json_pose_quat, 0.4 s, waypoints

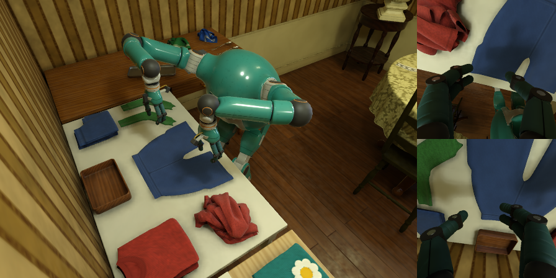R 490 -131 183, 8 -2 -100, 11 99 -1, 56, tips 0 -43 146, 12 31 147, -12 31 147. L 510 183 178, 0 0 -100, -13 -99 0, 57, tips 0 43 146, 12 -32 147, -12 -32 147. Base. Camera 1061 620 958, -55 -44 -71, -62 79 -1
{"right": {"position": [0.490, -0.131, 0.183], "rotation": [0.041, 0.056, 0.998, -0.009], "gripper": 0.056, "thumb": [0.000, -0.043, 0.146], "index": [0.012, 0.031, 0.147], "middle": [-0.012, 0.031, 0.147]}, "left": {"position": [0.510, 0.183, 0.178], "rotation": [0.001, 0.998, -0.063, 0.000], "gripper": 0.057, "thumb": [0.000, 0.043, 0.146], "index": [0.012, -0.032, 0.147], "middle": [-0.012, -0.032, 0.147]}, "base": [0.000, 0.000, 0.000]}

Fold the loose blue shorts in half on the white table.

{"right": {"position": [0.542, -0.082, 0.165], "rotation": [0.060, 0.078, 0.995, -0.012], "gripper": 0.040, "thumb": [0.000, -0.029, 0.145], "index": [0.012, 0.022, 0.146], "middle": [-0.012, 0.022, 0.146]}, "left": {"position": [0.496, 0.194, 0.164], "rotation": [0.004, 0.996, -0.094, -0.002], "gripper": 0.038, "thumb": [0.000, 0.030, 0.144], "index": [0.012, -0.022, 0.145], "middle": [-0.012, -0.022, 0.145]}}
